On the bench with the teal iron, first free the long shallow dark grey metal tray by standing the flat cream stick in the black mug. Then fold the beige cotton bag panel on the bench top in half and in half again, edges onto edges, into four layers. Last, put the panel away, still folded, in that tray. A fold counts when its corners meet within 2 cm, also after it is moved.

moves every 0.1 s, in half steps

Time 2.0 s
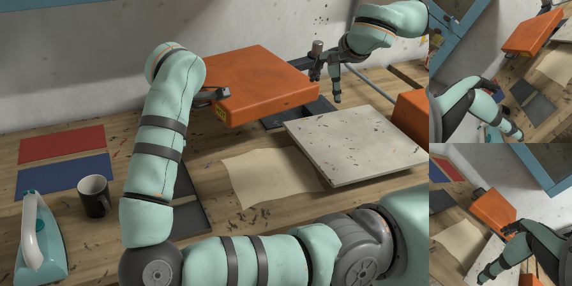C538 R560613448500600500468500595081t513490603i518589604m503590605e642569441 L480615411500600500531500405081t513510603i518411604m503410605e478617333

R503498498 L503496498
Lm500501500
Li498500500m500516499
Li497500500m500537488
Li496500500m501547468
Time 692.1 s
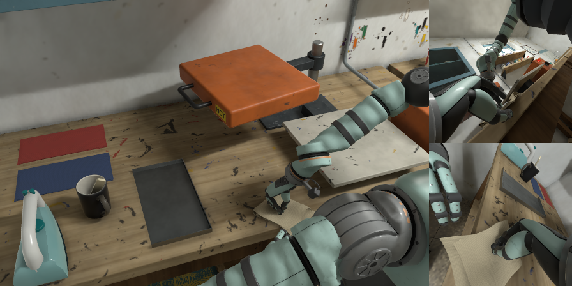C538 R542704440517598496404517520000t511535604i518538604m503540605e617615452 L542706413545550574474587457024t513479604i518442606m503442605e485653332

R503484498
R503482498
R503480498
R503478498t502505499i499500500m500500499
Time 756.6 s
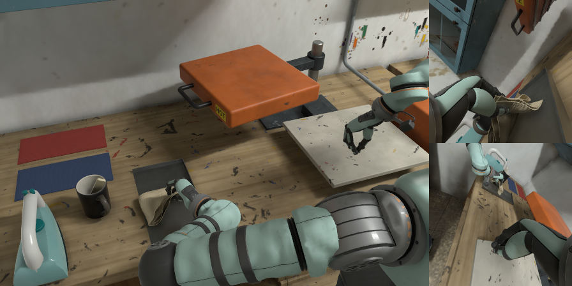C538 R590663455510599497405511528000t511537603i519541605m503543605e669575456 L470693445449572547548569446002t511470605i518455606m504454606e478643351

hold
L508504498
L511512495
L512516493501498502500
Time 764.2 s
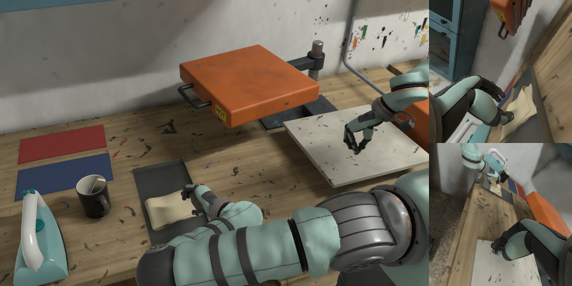C538 R590663455510599497405511528000t510536604i519539604m504543605e669575456 L482692436446578532543558431031t512482604i518439605m504439605e478641348

L499496514479506504500
L499496514479506504500
L498498515479504504500
L499498514479504504500
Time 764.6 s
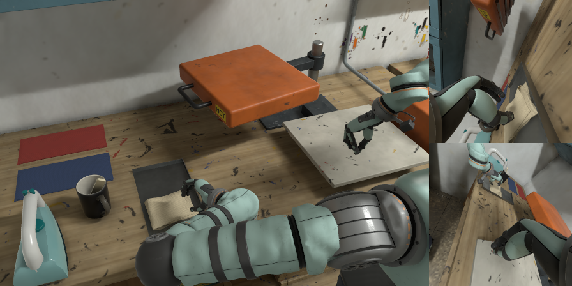C538 R590663455510599497405511528000t510536604i519539604m504543605e669575456 L482693439445581521539547420031t512483604i518439605m504439605e477639352

L499498514479504504500
L499500514479504504500
L498502513479504504500
L498504513482504504500
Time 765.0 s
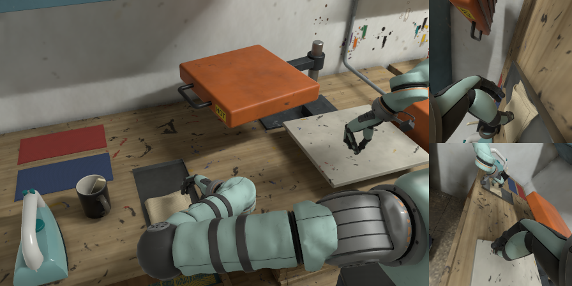C538 R590663455510599497405511528000t510536604i519539604m504543605e669575456 L481694442443582509535534413031t512483604i518439605m504439605e477639357

L500506512483504503500
L500506512482504502500
L500506512480504503500
L500506512482504504500
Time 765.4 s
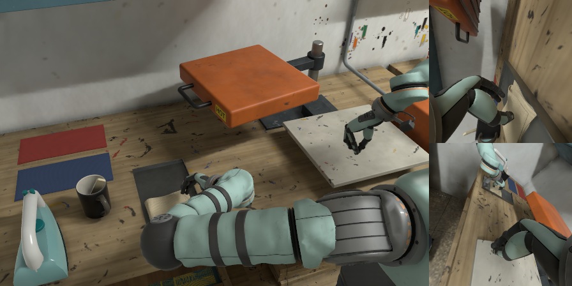C538 R590663455510599497405511528000t510536604i519539604m504543605e669575456 L480696445441581499531522408031t512483604i518439605m504439605e478639362

L500506512483504503500
L499506510483502503500
L497506511482502504500
L500506512483504503500
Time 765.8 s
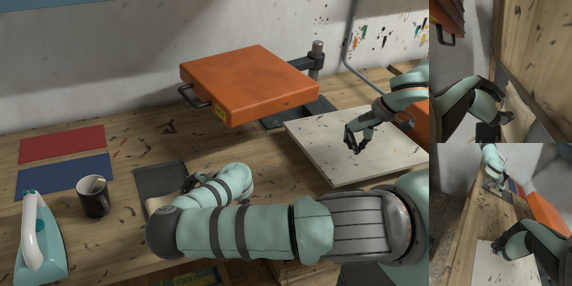C538 R590663455510599497405511528000t510536604i519539604m504543605e669575456 L479698447439578489529510405031t512483604i518439605m504439605e479639367

L501504509485504502500
Ri500501500 L501504506488502503500e507512512
L502500503494502501500
hold
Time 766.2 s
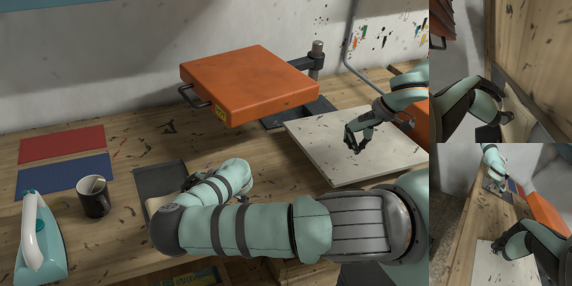C538 R590663455510599497405511528000t510536604i519539604m504543605e669575456 L479699449437576485527503404031t512483604i518439605m504439605e480641370

hold
L500496500500498500500t500502500i500498500m500498500
L501498502500494500500t500507500i500493500m500492500
L501498502500494500500t500512500i500488500m500488500
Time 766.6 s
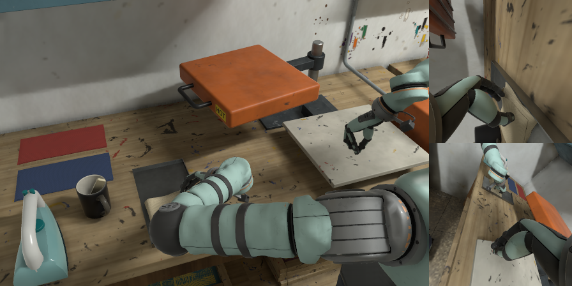C538 R590663455510599497405511528000t510536604i519539604m504543605e669575456 L479700449438577483529503404039t512486604i518434605m504434605e481641371

L501496502501494502500
L501496502501494502500
L501496502500496500500
L503496501500496500500
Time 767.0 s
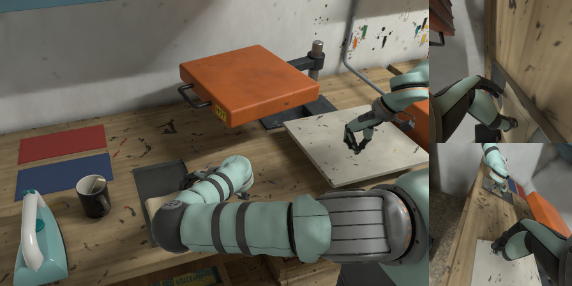C538 R590663455510599497405511528000t510536604i519539604m504543605e669575456 L479700450438576481533503406055t512494604i518426605m504427605e481641373

Ri500502501 L503498501
L502500499
L502504499
L502506499
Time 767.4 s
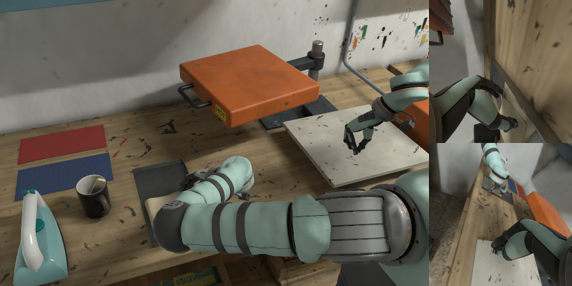C538 R590663455510599497405511528000t510536603i519541605m504543605e669575456 L479701450438576481533503406055t512494604i518426605m504427605e482642373

L501506497
L498506497
L498504497
L499502498
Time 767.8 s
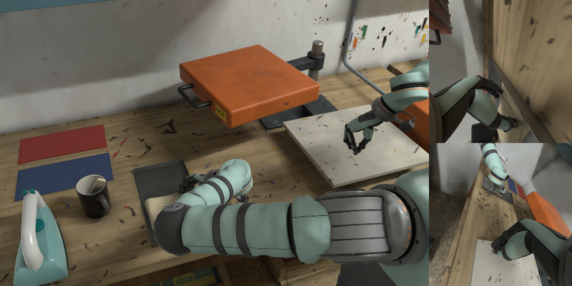C538 R590663455510599497405511528000t510536603i519541605m504543605e669575456 L478703449438576481533503406055t512494604i518426605m504427605e482643373

L499500498
L502500499
Ri500499500 L502500499
Lt501501500
Rt500502499
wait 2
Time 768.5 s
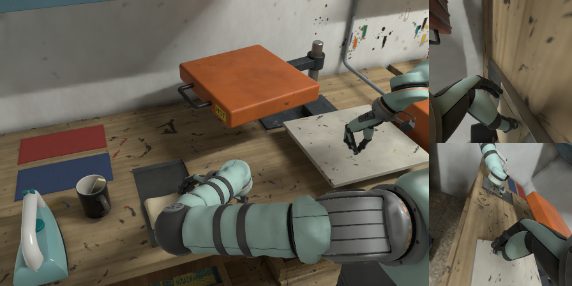C538 R590663455510599497405511528000t510536603i519541605m504543605e669575456 L478703450438576481533503406056t512495604i517426605m504427605e482644373

Ri499499499m500499499 L501500497503498501500t502501500
L501500497506498501500i500500501
hold
Rm500499500 Lt503500501
Ri500498500 Li501500500
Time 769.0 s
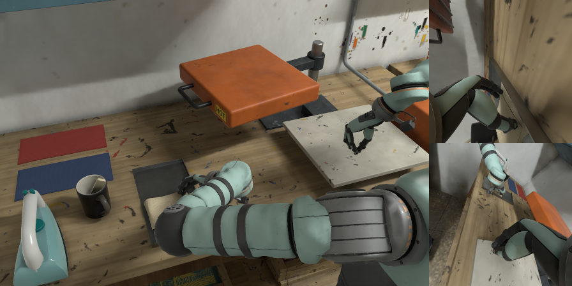C538 R590663455510599497405511528000t510536603i518541605m503543605e669575456 L478703450438576482534505406056t511495604i517427606m504427605e482644373

hold
Lt504504500i501496499m500496500
Ri499498499 L502500496t504510499i501490499m500492500
Rm500498499 L503500493t504511499i500489499
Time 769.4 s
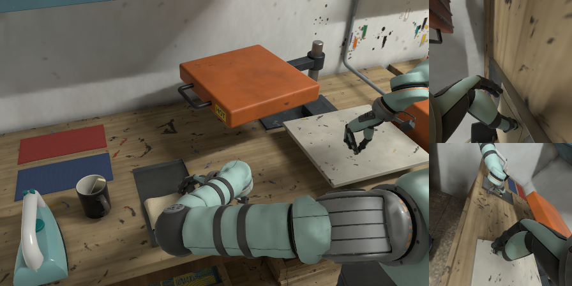C538 R590663455510599497405511528000t510536603i519540605m503543606e669575456 L478703449438576482534505406061t511497605i518423605m503423605e482644373

L502500492t505511499i500491499
L504500491i500498500
L504500491i500502501
L504500491t505502500i500503501
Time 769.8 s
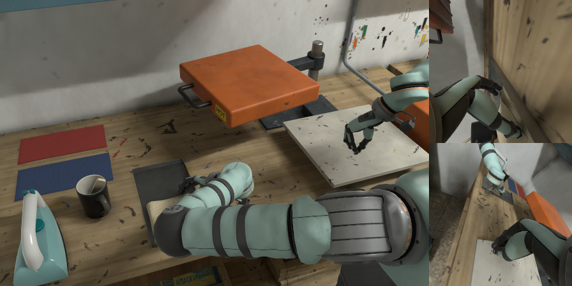C538 R590663455510599497405511528000t510536603i518540605m503543605e669575456 L479703448438576482534505406076t512507604i518416605m503419605e482644372

Lt505500500i499503500
Lt506499501
Lt506498501
hold
Lt506497501
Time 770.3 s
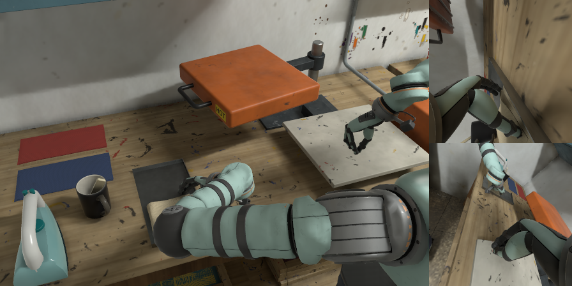C538 R590663455510599497405511528000t510536603i518540605m503543605e669575456 L479703448438576482534505406075t512506604i517419605m503419605e482644372

Lt506496501
Lt504496500i500504500m500503500
L499490498t501491500i500506500m500505500
L499482498t501488500i500506500m500505500
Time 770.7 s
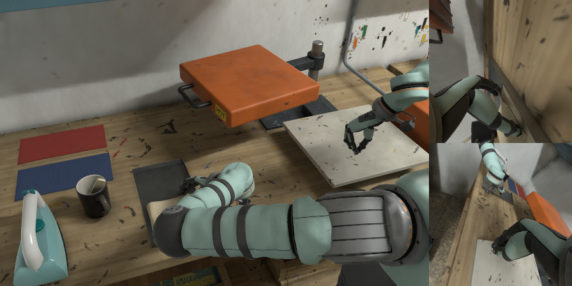C538 R590663455510599497405511528000t510536603i518540605m503543605e669575456 L479703448438576482534505406068t513503604i517423605m504421605e481643371

L502478496500502500500t500494500i500506500m500505500
L506478494t500495500m500505500
L506482491500502500500t500495500i500504500m500502500
L506488491497502499500t500497500i500501500m500502500
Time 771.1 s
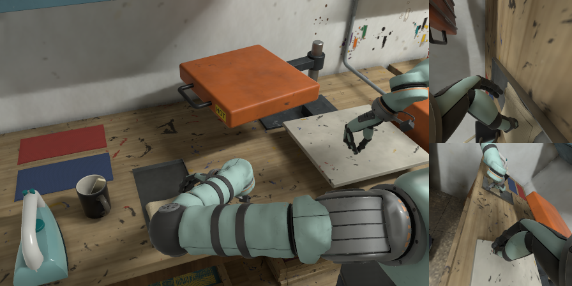C538 R590663455510599497405511528000t510536603i518540605m503543605e669575456 L479699447438577482533505406054t513494604i517429605m504427605e480641370

L506494491
L506496491497502499500
hold
hold
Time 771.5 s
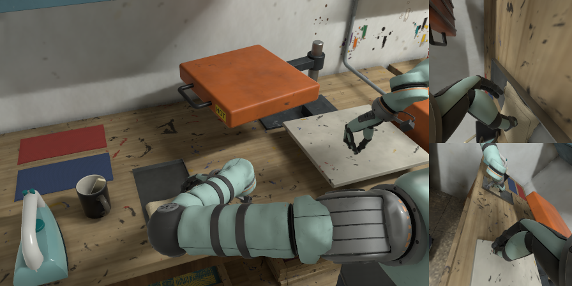C538 R590663455510599497405511528000t510536603i518540605m503543605e669575456 L480699445438577482531502405052t513493604i517429605m504428605e480640370

hold
L502504496
L501510494
L501510497
